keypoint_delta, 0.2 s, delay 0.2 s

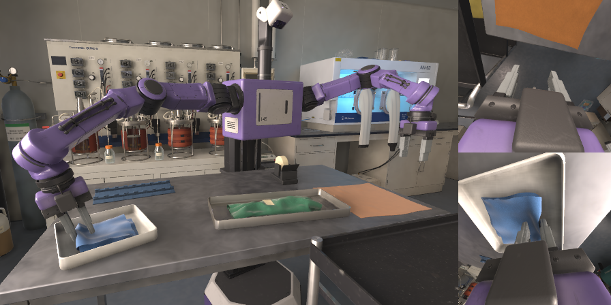R -350 301 543, 20 97 15, -78 25 -57, 25. L 651 188 860, 0 100 0, -30 0 95, 62. Base. Camera 330, 0 20 98, 100 0 0

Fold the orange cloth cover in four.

R504485505485507490476501484 L500500500 B500500500
